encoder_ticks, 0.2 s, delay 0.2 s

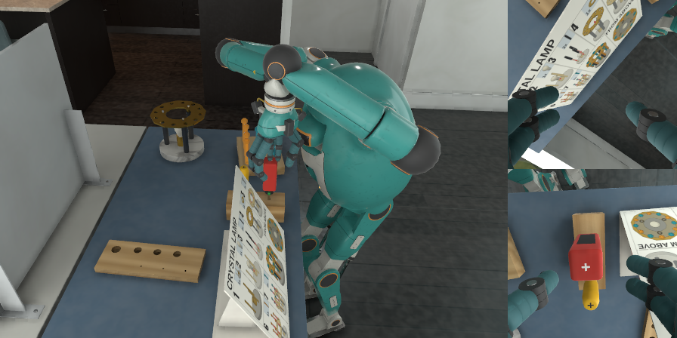R joints 119 24 -64 102 107 -97 36, 304 97 274, 0 0 -100, 34 94 0, 61, tips 0 -40 146, 12 39 147, -12 39 147. L joints 127 92 -76 97 -63 115 -125, 399 356 413, 1 0 -100, -96 -28 -1, 60, tips 0 39 145, 12 -38 146, -12 -38 146. Torso joints 457. Base. Camera 659 1011 933, -24 -76 -60, -96 29 2
3402,2316,1323,3206,3265,944,2458,61,0,-40,146,12,39,147,-12,39,147,3489,3092,1182,3150,1334,3352,628,60,0,39,145,12,-38,146,-12,-38,146,457,0,0,2048

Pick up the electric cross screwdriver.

3349,2329,1289,3255,3215,976,2471,61,0,-40,146,12,39,147,-12,39,146,3489,3093,1182,3150,1334,3352,628,60,0,39,145,12,-38,146,-12,-38,146,457,0,0,2048
